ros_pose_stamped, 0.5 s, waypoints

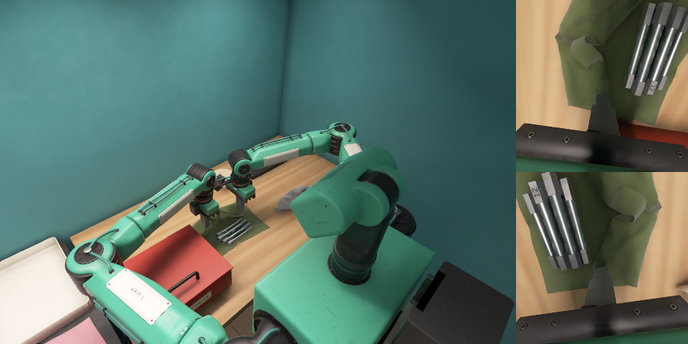R 554 -163 47, 0 0 -100, 100 -1 0, 0. L 570 -17 52, 0 0 -100, -100 -1 0, 0. Base. Camera -63 374 841, 56 -56 -61, -69 -72 3
right_pose: {position: {x: 0.5540, y: -0.1628, z: 0.0473}, orientation: {x: 0.711, y: 0.703, z: 0.002, w: 0.002}}
right_gripper: {position: 0.0000}
left_pose: {position: {x: 0.5702, y: -0.0166, z: 0.0520}, orientation: {x: 0.710, y: -0.704, z: 0.002, w: 0.001}}
left_gripper: {position: 0.0000}
base: {forward: 0.0000, left: 0.0000, turn_left: 0.000}

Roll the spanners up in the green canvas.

right_pose: {position: {x: 0.5536, y: -0.1613, z: 0.0140}, orientation: {x: 0.712, y: 0.703, z: 0.003, w: 0.002}}
right_gripper: {position: 0.0001}
left_pose: {position: {x: 0.5716, y: -0.0180, z: 0.0136}, orientation: {x: 0.710, y: -0.704, z: 0.002, w: 0.000}}
left_gripper: {position: 0.0024}
